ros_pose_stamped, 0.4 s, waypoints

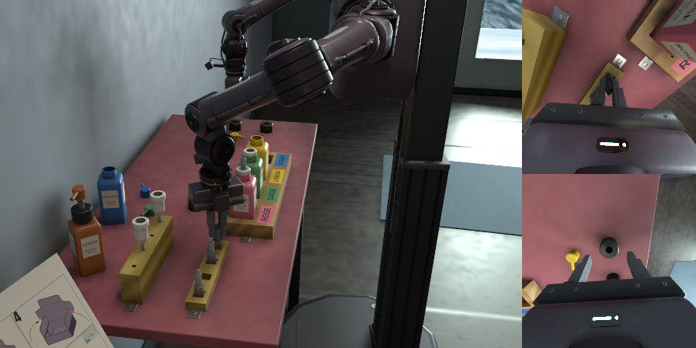R 409 -440 71, 0 0 -100, -10 -99 0, 66. L 380 298 59, 0 -1 -100, -91 -41 0, 11. Base. Camera 227 1405 762, 5 -89 -45, -100 -6 1
right_pose: {position: {x: 0.4089, y: -0.4397, z: 0.0708}, orientation: {x: -0.999, y: 0.051, z: -0.002, w: 0.001}}
right_gripper: {position: 0.0660}
left_pose: {position: {x: 0.3796, y: 0.2984, z: 0.0590}, orientation: {x: 0.841, y: -0.541, z: 0.003, w: 0.002}}
left_gripper: {position: 0.0110}
base: {forward: 0.0000, left: 0.0000, turn_left: 0.000}

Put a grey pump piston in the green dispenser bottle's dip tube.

right_pose: {position: {x: 0.4090, y: -0.4397, z: 0.0707}, orientation: {x: -0.999, y: 0.051, z: -0.002, w: 0.001}}
left_pose: {position: {x: 0.3843, y: 0.2829, z: 0.1275}, orientation: {x: 0.841, y: -0.541, z: 0.003, w: 0.002}}
left_gripper: {position: 0.0065}
base: {forward: 0.0000, left: 0.0001, turn_left: 0.000}
